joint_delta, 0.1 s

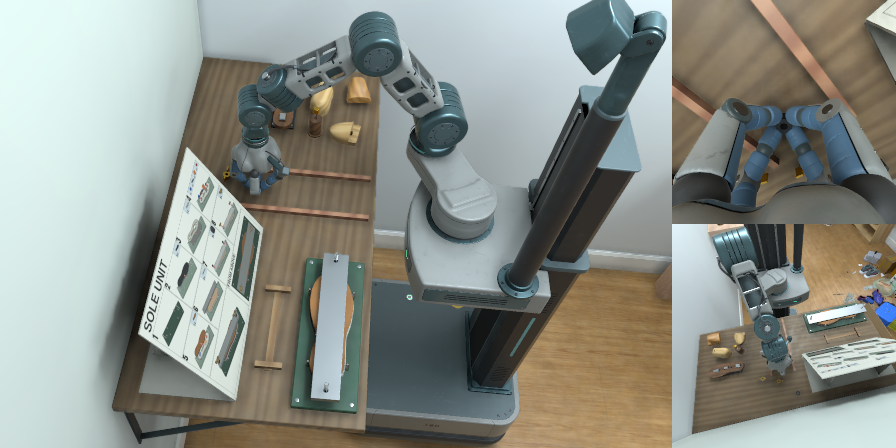R joints 62 -72 31 100 0 49 7, 538 -76 18, 0 -1 -100, 100 5 0, 14, tips 0 -16 157, 16 0 157, 0 17 157, -17 0 157. Torso joints 573. Base. Camera 364 986 1357, -1 -58 -81, -100 -7 7

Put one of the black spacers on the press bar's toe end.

R500500501500500500500486t500510495i484500491m500482490r515500492
